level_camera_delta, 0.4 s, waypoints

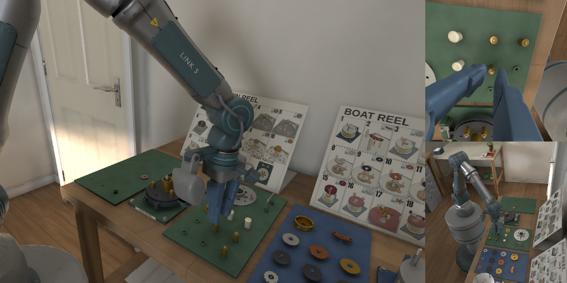R 32 374 472, -4 100 -3, -71 -5 -70, 18. Base. Camera 431, 3 37 93, 100 -7 0

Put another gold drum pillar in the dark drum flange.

R501530501500500499500
